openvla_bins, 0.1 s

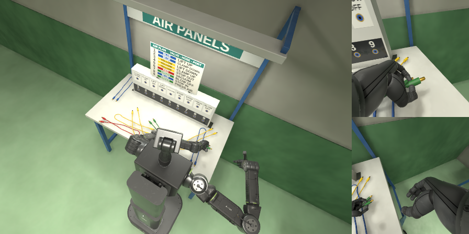R 410 300 1268, -56 11 82, 83 11 55, 24, tips 13 21 105, 18 57 105, 3 58 105, -10 58 102, -23 60 92. L 263 255 1539, 46 61 64, -35 79 -50, 3, tips 14 -28 91, 15 -49 93, 5 -38 53, -9 -35 47, -18 -35 43. Base. Camera 2212, 10 -58 -81

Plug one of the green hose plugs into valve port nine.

128 128 128 128 128 128 76 128 128 128 128 128 128 128 128 128 128 128 128 128 128 128 127 125 129 124 123 124 0 128 128 128 128 128 128 128 128 128 128 128 128 128 128 128 128 128 128
